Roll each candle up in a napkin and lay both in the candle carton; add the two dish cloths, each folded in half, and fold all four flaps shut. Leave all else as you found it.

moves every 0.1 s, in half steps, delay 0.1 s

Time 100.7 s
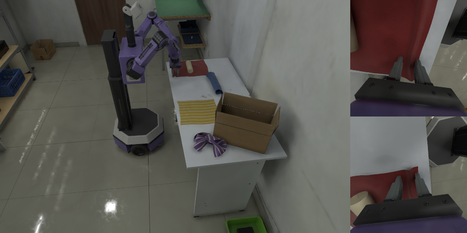C543 R499776682500600500400500491032e476668621 L495776728500600500400500491032e447692791

R508506500500500500497 L508506502
R508506500 L508506502500500500497
R508506500500500500497 L508506500
L508506500500500500497
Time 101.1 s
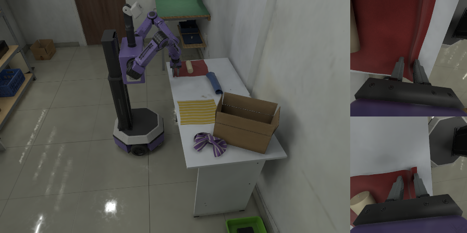C543 R500776682500600500400500491026e476668621 L496776728500600500400500491027e448692790

R508504500500500500497 L508506502
L506506501500500500497
R504506501500500500497
L502506500500500500497
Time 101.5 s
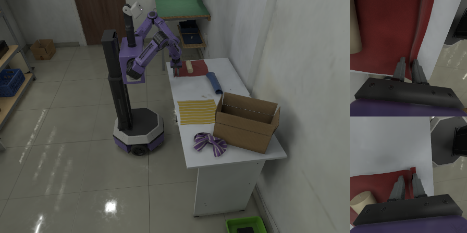C543 R501776682500600500400500491020e476668621 L497776728500600500400500492021e448692790

R502506500500500500497
L502506500500500500497
R502504500500500500497
L502506500500500500497
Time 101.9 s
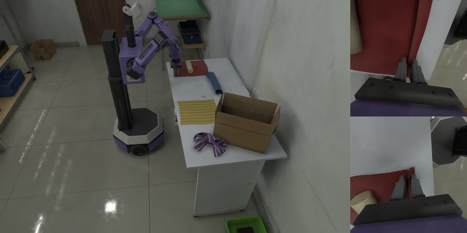C543 R501776682500600500400500491015e476668622 L497776728500600500400500492016e449692790

R500506500500500500497
L502506502500500500497
R500506500500500500497
L500506502500500500497
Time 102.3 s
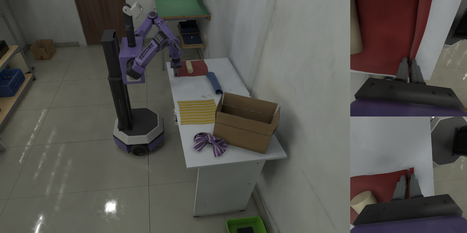C543 R501776682500600500400500492011e476668622 L497776728500600500400500492011e449692790

R500506500500500500497
L500506500500500500497
hold
hold
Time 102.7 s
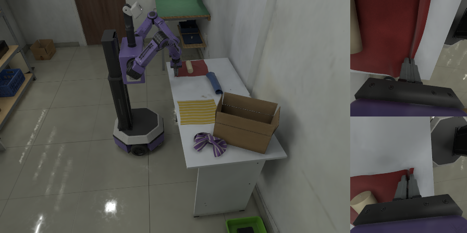C543 R501776682500600500400500492008e476668622 L497776728500600500400500492002e448692790

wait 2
R504490501 L504490501
R508474502 L506476501
R514458503 L510460500
R514450501500500500495 L513452499
R518450502e488486489 L516452500
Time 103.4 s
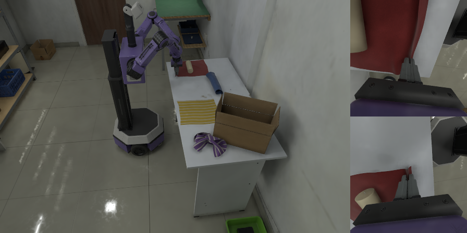C543 R502773682500600500400500492006e475668620 L498773728500600500400500492002e448691790

R522454501e490490491 L520454501
R528456502e493492494 L528456502
R532458503e497496493 L530458503
R534460502e499500496 L536460502
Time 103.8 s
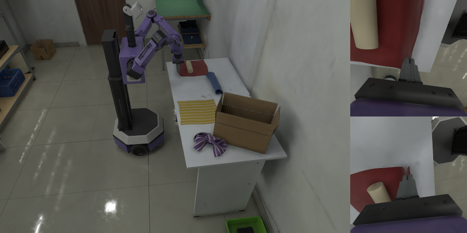C543 R505765682500600500400500492002e474666619 L501765728500600500400500492002e447689789

R538464503e502502498 L538462503
R540468503 L540468503
R542472503 L542472503
R544476504 L544476504
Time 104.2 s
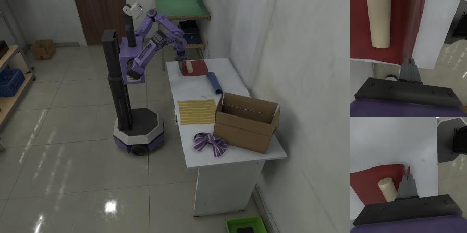C543 R511759683500600500400500492002e474666618 L507760729500600500400500492002e449686787

R546480504 L546478504
R549482503 L548480505
R551484503 L551484503
R551486503 L552488504
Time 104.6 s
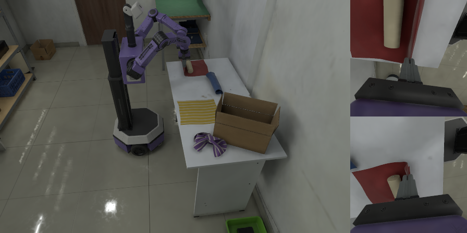C543 R519756684500600500400500492002e476667619 L515756730500600500400500492002e452685784

R550490505 L552492504
R550496505 L552496504
R552502506 L550502505
R552508504 L551506503
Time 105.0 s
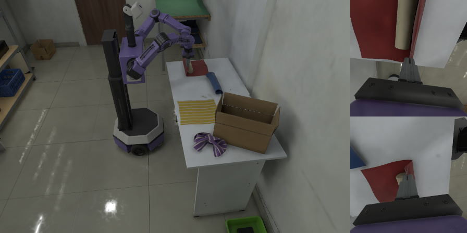C543 R526755684500600500400500492002e478671621 L523755730500600500400500492002e456684780

R552510504 L551510503
R551514503 L551512503
R548516505 L550516505
R546520504 L548520505
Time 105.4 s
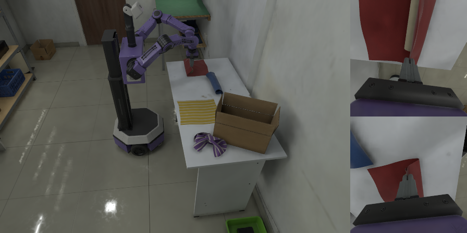C543 R535756685500600500400500492002e482675624 L531756731499600500400499492002e461685776

R546522504 L546524504
R542528503 L542528503
R540534503 L538534503
R534538502 L534538504
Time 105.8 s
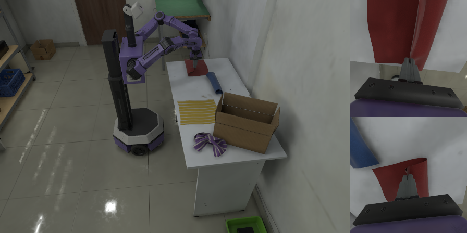C543 R542760686500600500400500492002e485681627 L538760731500600500400500492002e466687773

R530542503 L530542503
R524546501 L524544501
R518548502 L516548502
R506550499 L506548499
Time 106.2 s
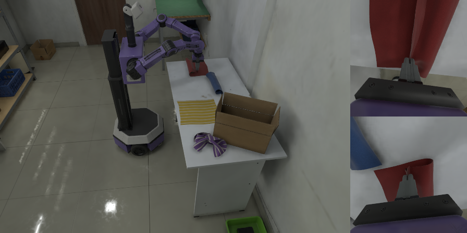C543 R546767686500600500400500492002e488687629 L543767732500600500400500492002e470691770

R496546499 L496548499
R492534500 L492534498
hold
hold
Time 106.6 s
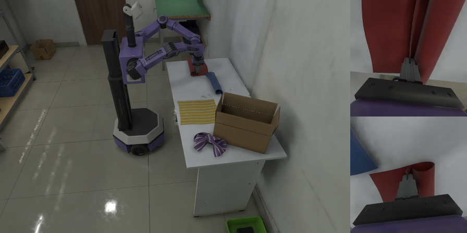C543 R546773686500600500400500492002e490691630 L542773732500600500400500492002e472694770

R498502500
hold
hold
R504502501500498500518 L504502501500500500518
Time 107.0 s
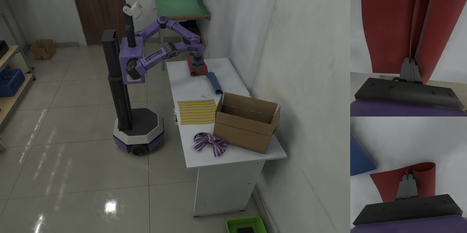C543 R546774686500600500400500492002e490691630 L542774732500600500400500492002e472695771

R508504500 L510504502
R512504501 L512504501
R512502501500500500500 L512502501
R510494500 L508496500
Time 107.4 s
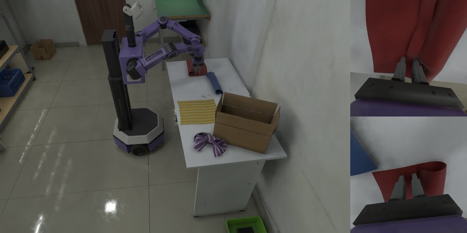C543 R547774686500600500400500491020e491692630 L543774732500600500400500492020e472695770

R508486502 L508486502
R504474501 L504474501
R502460498 L502460500
R503440488e487468495 L497442495
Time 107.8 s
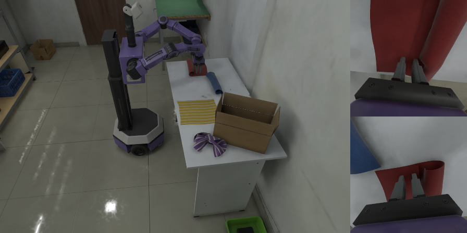C543 R548772686500600500400500491020e491693631 L545772732500600500400500492020e473695769

R508422473 L490426491
R515414452 L479420483
R522418437 L472426477
R518442447 L476448480
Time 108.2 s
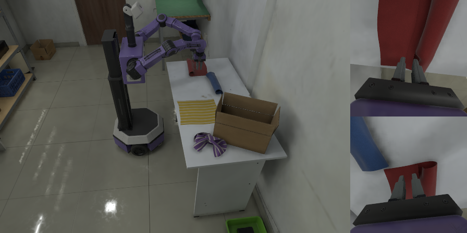C543 R550761682500600500400500491020e489687629 L543761731500600500400500492020e471690769

R512468466
hold
hold
hold
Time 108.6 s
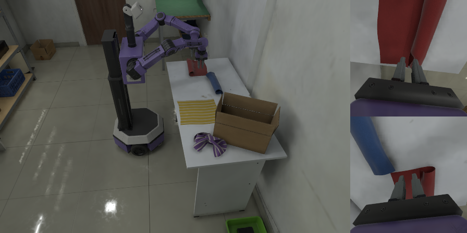C543 R552755676500600500400500491020e488684625 L540756729500600500400500492020e468687769

hold
R509498486500500498540 L496500491494490492540
R521496472501498496540 L493500484487480483540
R530494458501498494540 L493500478479472475540
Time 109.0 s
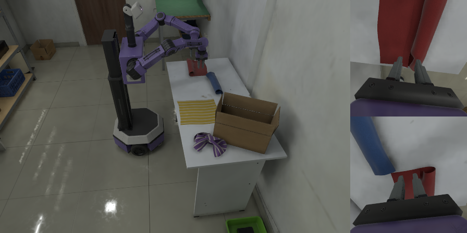C543 R553755676501600500400501491040e488684624 L540757728501600498401501490049e468687770

R531492454501498494533 L491498475478470472524
R531494454502498492500 L492498473476470472500
R531494456500498492500 L492500473475470474500
R531496456500498492500 L491500475475468474500
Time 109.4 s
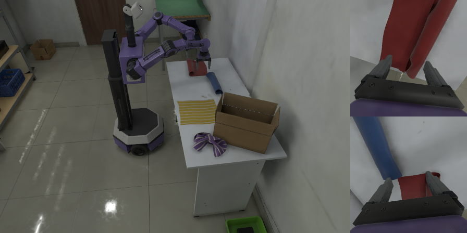C543 R557754669504600501401504490088e488683620 L539756725517598489405514473085e463689777

R530496458500498492500 L491500475475468474500
R530498460502496492500 L493500476476468472500
R527498461 L493500476476470472500
R527498463501496494500 L493500478476470472500
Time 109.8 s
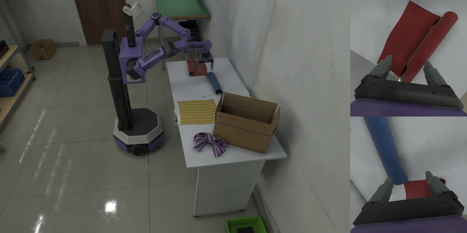C543 R562753662508600501401508488088e489683616 L538757721534592481414522455085e457692784

R526498465499498494500 L493500478476470472500
R524498468500498492500 L492500480476470472500
R523500470500498492500 L492498480474470471500
R521500472502498492500 L492498480473468473500
